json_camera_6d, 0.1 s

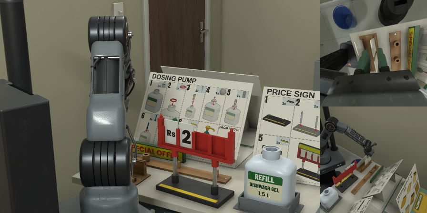R -173 64 1580, -27 86 44, 52 -25 82, 22. Camera 663, -2 -96 -29
{"arm": {"position": [-0.173, 0.064, 1.580], "rotation": [-0.812, -0.447, 0.376, 0.517, -0.252, 0.818], "gripper": 0.022}}

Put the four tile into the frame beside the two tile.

{"arm": {"position": [-0.175, 0.067, 1.583], "rotation": [-0.811, -0.451, 0.374, 0.517, -0.252, 0.818], "gripper": 0.022}}
